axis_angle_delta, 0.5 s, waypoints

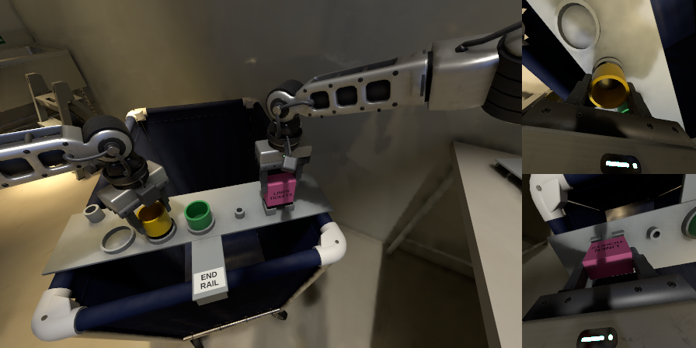R 485 -46 126, 0 0 -100, -25 97 0, 69. L 410 244 96, 0 0 -100, 86 -51 0, 59. Base. Head 0 42. Camera 124 0 485, 74 0 -67, 0 -100 0

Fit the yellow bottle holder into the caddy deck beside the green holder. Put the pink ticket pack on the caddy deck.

right position: 0.0 -0.1 -1.4; rotation: 0.56 -0.44 -0.70 0.3; gripper: 6.6
left position: 0.0 0.0 -1.4; gripper: 5.4
base: 0.0 0.0 0.0
